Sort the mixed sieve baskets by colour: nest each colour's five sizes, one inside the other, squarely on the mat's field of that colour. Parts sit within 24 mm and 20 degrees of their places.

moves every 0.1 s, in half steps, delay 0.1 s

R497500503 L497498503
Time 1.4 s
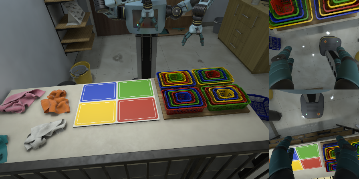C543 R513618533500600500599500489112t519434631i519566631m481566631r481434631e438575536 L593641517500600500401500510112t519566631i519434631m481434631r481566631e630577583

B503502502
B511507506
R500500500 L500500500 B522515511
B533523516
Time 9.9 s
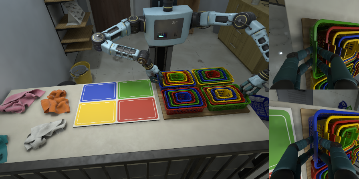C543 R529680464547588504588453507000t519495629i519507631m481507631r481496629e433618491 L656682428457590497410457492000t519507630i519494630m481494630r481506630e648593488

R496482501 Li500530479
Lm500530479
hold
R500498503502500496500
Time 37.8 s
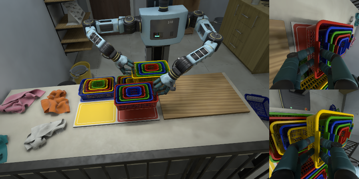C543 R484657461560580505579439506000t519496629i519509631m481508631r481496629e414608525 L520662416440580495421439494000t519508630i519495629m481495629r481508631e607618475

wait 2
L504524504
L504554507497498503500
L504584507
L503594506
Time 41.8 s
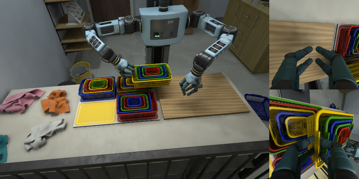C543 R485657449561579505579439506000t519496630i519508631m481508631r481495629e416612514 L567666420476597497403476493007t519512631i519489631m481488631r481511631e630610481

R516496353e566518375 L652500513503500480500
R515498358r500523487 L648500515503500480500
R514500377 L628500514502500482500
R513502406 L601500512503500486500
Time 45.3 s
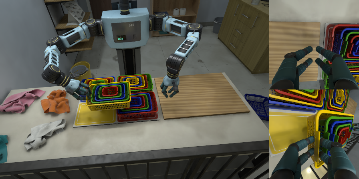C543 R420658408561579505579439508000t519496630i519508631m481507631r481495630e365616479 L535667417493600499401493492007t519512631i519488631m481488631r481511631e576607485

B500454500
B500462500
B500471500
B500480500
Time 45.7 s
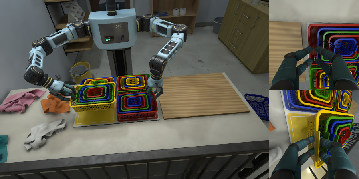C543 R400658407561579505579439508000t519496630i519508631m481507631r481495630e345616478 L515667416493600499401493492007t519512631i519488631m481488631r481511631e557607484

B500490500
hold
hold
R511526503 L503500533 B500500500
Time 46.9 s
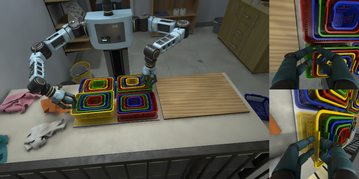C543 R398676406560580506579440509000t519496630i519508631m481507631r481495630e342623476 L510667445493600498401493492007t519512631i519488631m481488631r481511631e567608502

R503532503496502523500e509492489 L501526600
R503518503498500527500 L501520562
R504510502498500530500t500512495i500470478m500470479r500517492 L502512534
R503506500499500523500t500504498i500489494m500489494r500506497 L500506514
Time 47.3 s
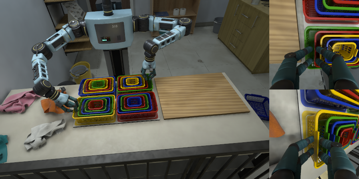C543 R398683406551586504586449509000t519495631i519508630m481507631r481494630e344623475 L511670462493600498401493492007t519512631i519488631m481488631r481511631e572609513

R501502501t500499499i500502500m500502500r500499499
Rt500497500i500504500m500504500r500497500
Rt500495500i500505500m500505500r500495500
Rt500489501i500509500m500508500r500490501
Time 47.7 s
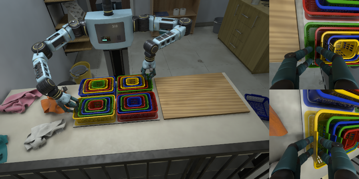C543 R398684406542591504590458509001t519494630i519510631m481509631r481493630e345621474 L511671463493600499401493492007t519512631i519488631m481488631r481511631e572610514

Ri500507501
Rt500494501i500504501m500504500r500494501
Rt500499500
hold
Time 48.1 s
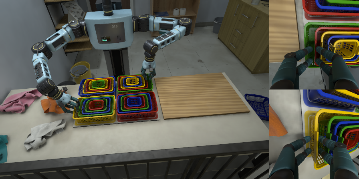C543 R398684406542591504590458509018t519483631i519517631m481516631r481484631e345622474 L511671463493600499401493492007t519512631i519488631m481488631r481511631e572610514

Ri500499500
R499490501
R496480501
R493470501
R490462501
R489446502
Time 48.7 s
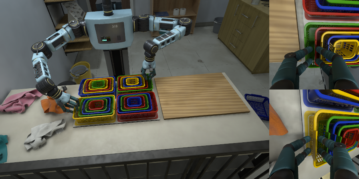C543 R397682406542591504590458509016t519484631i519516631m481516631r481484631e344621474 L511671463493600499401493492007t519512631i519488631m481488631r481511631e572610514

R491434503499500501500t500505500i500495500m500496500r500505500
R500442503500500508500t500506498i500491497m500491497r500509497
R513462505498500518500t500504500i500496500m500496500r500504500
R524480505499502528500t500506498i500490496m500490496r500510496
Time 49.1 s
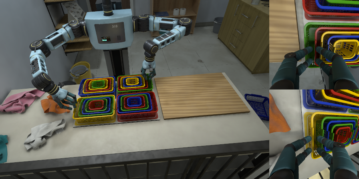C543 R396673406541591503591459509009t519487631i519513631m481513631r481487631e343618475 L511671463493600499401493492007t519512631i519488631m481488631r481511631e572610514

R532492505497502535500t500498501i500501501m500502501r500498501
R534494504497502541500t500504498i500492497m500492497r500508497
R535496505496502542500t500498501i500504502m500504502r500496502
R530496505496502537500
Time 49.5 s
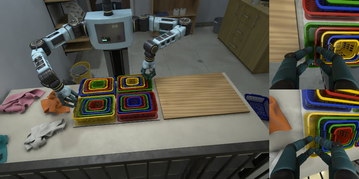C543 R400671407526597502596474509002t519490630i519508629m481508629r481492629e347615471 L511671463493600499401493492007t519512631i519488631m481488631r481511631e572610514

R523496504498502530500e536478474
R514496503498502518500e526482481 L500498503
Re515490489 Le500492497
hold
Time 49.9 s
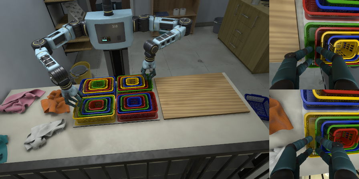C543 R403671407508600501599492508005t519489631i519511631m481511631r481489631e352612467 L511671463493600499401493492007t519512631i519488631m481488631r481511631e572610514

hold
hold
hold
hold
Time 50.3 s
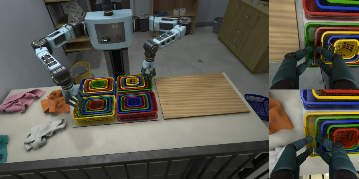C543 R404671407507600500599493508006t519489631i519511631m481511631r481489631e352612467 L511671463493600499401493492007t519512631i519488631m481488631r481511631e572609514

hold
hold
R497500503
R497502503
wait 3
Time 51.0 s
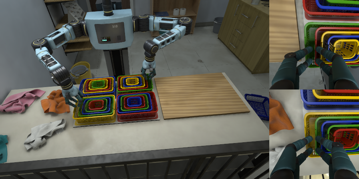C543 R404671407507600500599493508006t519489631i519511631m481511631r481489631e352612467 L511671463493600499401493492007t519512631i519488631m481488631r481511631e572609514

hold
R503514503 L496514501
R508526503500502500500 L492526500
R514528503 L486528500
R514520503 L483520499
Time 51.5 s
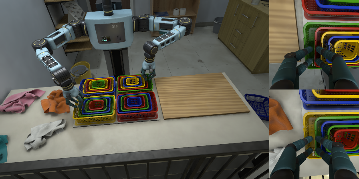C543 R404673407507600501599493507006t519489631i519511631m481511631r481489631e353613467 L510673463493600500401493492007t519512631i519488631m481488631r481511631e572609514

R508514503 L490514501499500499500
R500514503 L497514503
R497516503 L503518503
R497518503i500501500 L503518503
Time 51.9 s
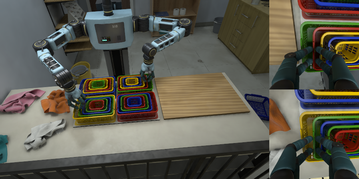C543 R405676407507600500600493507006t519489631i519511631m481511631r481489631e354614466 L509676463493600499401493492007t519511631i519488631m481488631r481511631e571610512

R499514501 L501514501
hold
hold
hold
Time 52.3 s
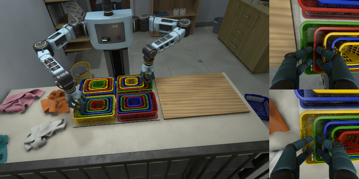C543 R405678407507600501600493507006t519489631i519511631m481511631r481489631e354615466 L509678463493600499401493492007t519511631i519488631m481488631r481511631e571611512

Rt500504500i500496500m500495500r500505500 Lt500495500i500505500m500505500r500496500
hold
Rt500504500i500496500m500495500r500505500 Lt500495500i500505500r500496500
Rt500501500i500499500m500498500r500501500 Lt500498499i500502499m500501499r500499499
Rt500509495i500486493m500485492r500514493 Lt500490495i500514493m500514493r500486493
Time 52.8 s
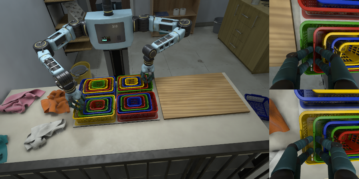C543 R405678407507600500600493507002t519491631i519509631m481509632r481491632e354615466 L509678463493600499401493492001t519509632i519491632m481491631r481509631e571611512

Rt500517490i500474484m500473483r500526484 Lt500482489i500527483m500527483r500474484
R500498503500500497500t500522486i500467476m500466475r500533476 L500498503501500501500t500477485i500533476m500533476r500468477
R497492503502500487500i500468478m500467477r500532477 L501490501500500508500m500532478r500469479
R497484503502500476500i500469479r500531478 L501482501498500518500t500479487i500532477
R494478503502500470500t500520488 L504468502496500528500
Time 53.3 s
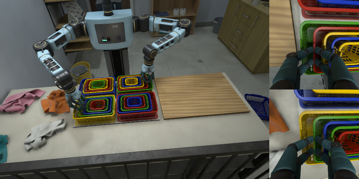C543 R405678407512599501599488507000t519494629i519507630m481507630r481494630e352616467 L509678463490599499401490492000t519507630i519493630m481493630r481507630e572611513

R494474503501500469500i500469478 L503456503496500537500i500532478
R494472503501500469500 L504440504496500537500
R496468501501500469500 L503424503497500535500
R494452500501500466500 L503410503i500530480m500529480r500468477
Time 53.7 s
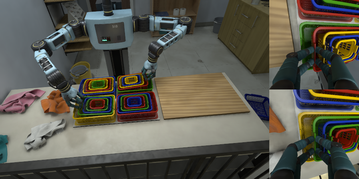C543 R405674407526597502596474507000t519494629i519508631m481508631r481495629e349616470 L509671463475597498404474492000t519508630i519494630m481494629r481508631e574610521

R494434500503500465500t500518490i500467477m500466475r500529480 L504400502498500516500
R496414501502500470500e481482515 L523410504
R500404506t500517491i500466475r500528481 L547428506
R516410520 L579452508
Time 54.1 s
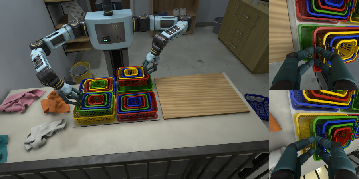C543 R405665407541591503591459506000t519495628i519509631m481509632r481495629e345616473 L511657463467594497406467492000t519508630i519494630m481494629r481508631e575608526

R540426537 L606472511501500501500
R565450560 L624486513
R585470576m500465474r500528482 L633494513
R598484589e499494501 L635496513e498510551
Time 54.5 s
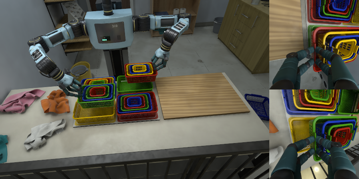C543 R411654413543590503590457506000t519495628i519509631m481509632r481495629e344612473 L527653464466594497406466492000t519508630i519494630m481494629r481508631e575608535

R604492597e504494496 L637498514m500529481r500467476e497510541
R607496600 L637498514e498510532
R608498601 L637500514e496506523
R608498601 L635500513e497502514
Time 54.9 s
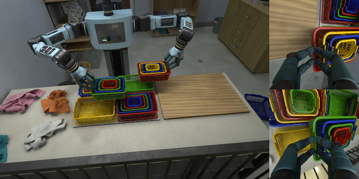C543 R427653427542590502590457506000t519495628i519509631m481509631r481495629e344611473 L548652466466594497406466492000t519508630i519494630m481494629r481508631e575610543

R608500601i500465474m500465473r500527482 L633500513e498500504
R610498600 L613498512e500500497
R610500600 L589498510e499500493
R608504601t500516492i500466474 L555498506e499500493
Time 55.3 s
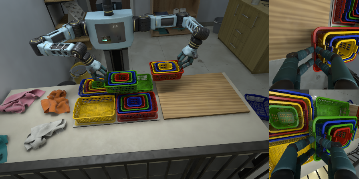C543 R444653441542591503590458506000t519495628i519509631m481509631r481495629e349610469 L567652468466594497406465492000t519508630i519494630m481494629r481508631e574610545

R603512598 Le502500493
R585518582
R564520563500498497500
R540516540
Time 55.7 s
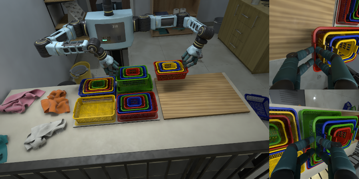C543 R461655456542591503590458507000t519495629i519508631m481509631r481495629e361610462 L573653468466594497406466492000t519508630i519494630m481494629r481508631e575610544

Ri500465473r500527483
Li500529481m500528481r500466475
R500500506
R498498504500500497500
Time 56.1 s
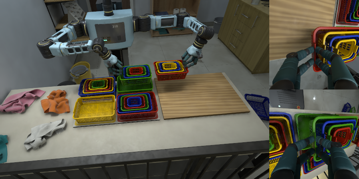C543 R464656459543590503590457507000t519495629i519508631m481509631r481495629e364610461 L573653468467594497406466492000t519508630i519494630m481494629r481508631e575610544

hold
Rt500516492m500464472r500526484
R497498503500500497500
L497498503500500503500
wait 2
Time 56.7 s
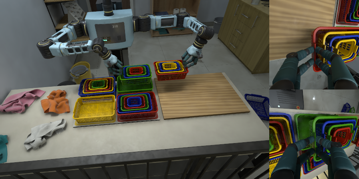C543 R464656459543590503590457507000t519495629i519508631m481509631r481495629e363611461 L573653468466594497406466492000t519508630i519494630m481494629r481508631e575610544

R499498501
hold
hold
L496496501
Rt500515493i500464472m500464471 L494496503m500528482r500466474
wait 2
